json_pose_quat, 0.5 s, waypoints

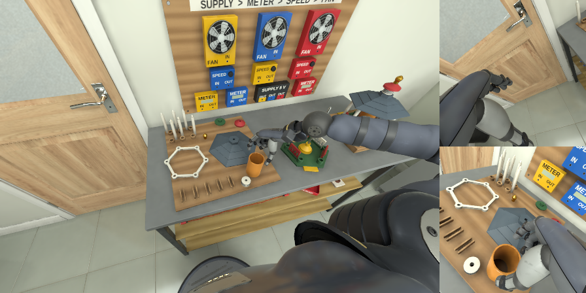R 401 -314 122, -7 30 -95, 97 24 0, 49, tips 15 3 125, 15 90 125, 6 44 74, -10 40 66, -21 39 59. L 421 340 312, 0 0 -100, -100 0 0, 96, tips 15 12 123, 21 -106 124, 4 -106 125, -13 -107 122, -28 -104 102. Base. Camera 121 -32 598, 59 -27 -76, -41 -91 0
{"right": {"position": [0.401, -0.314, 0.122], "rotation": [0.120, -0.609, -0.778, -0.096], "gripper": 0.049, "thumb": [0.015, 0.003, 0.125], "index": [0.015, 0.090, 0.125], "middle": [0.006, 0.044, 0.074], "ring": [-0.010, 0.040, 0.066], "little": [-0.021, 0.039, 0.059]}, "left": {"position": [0.421, 0.340, 0.312], "rotation": [0.000, 0.707, -0.707, 0.000], "gripper": 0.096, "thumb": [0.015, 0.012, 0.123], "index": [0.021, -0.106, 0.124], "middle": [0.004, -0.106, 0.125], "ring": [-0.013, -0.107, 0.122], "little": [-0.028, -0.104, 0.102]}, "base": [0.000, 0.000, 0.000]}

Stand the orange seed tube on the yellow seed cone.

{"right": {"position": [0.401, -0.314, 0.092], "rotation": [0.125, -0.609, -0.777, -0.098], "gripper": 0.048, "thumb": [0.015, 0.004, 0.124], "index": [0.015, 0.088, 0.125], "middle": [0.006, 0.043, 0.074], "ring": [-0.010, 0.040, 0.065], "little": [-0.021, 0.039, 0.060]}}
